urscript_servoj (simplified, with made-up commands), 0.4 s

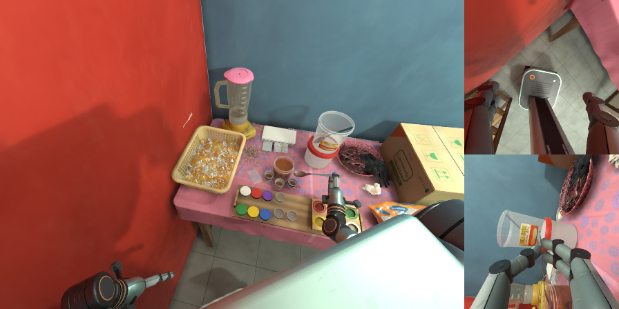R joints -25 27 74 78 43 132, 386 -580 145, 78 -62 -9, -22 -12 -97, 0, tips 0 -7 144, 12 6 146, -12 6 145. L joints -29 -5 124 7 -92 98, 272 179 130, 6 -19 -98, 17 -97 19, 126, tips 0 75 145, 12 -74 147, -12 -74 147. Torso joints 858. Base. Camera 121 -29 863, 57 -23 -79, -37 -93 0
right: servoj([-0.4307, 0.4663, 1.2949, 1.3611, 0.7449, 2.2999])
right: rq_move(255)
right: set_thumb([0.000, -0.007, 0.144])
right: set_index([0.012, 0.006, 0.146])
right: set_middle([-0.012, 0.006, 0.145])
left: servoj([-0.5081, -0.0860, 2.1639, 0.1145, -1.6007, 1.7106])
left: rq_move(0)
left: set_thumb([0.000, 0.075, 0.145])
left: set_index([0.012, -0.074, 0.147])
left: set_middle([-0.012, -0.074, 0.147])
set_torso([0.858])
set_base([0.000, 0.000, 0.0000])

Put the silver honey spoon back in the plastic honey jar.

right: servoj([-0.3256, 0.4194, 1.0566, 1.1171, 0.7567, 2.8516])
right: rq_move(254)
right: set_thumb([0.000, 0.016, 0.130])
right: set_index([0.012, -0.012, 0.136])
right: set_middle([-0.012, -0.013, 0.134])
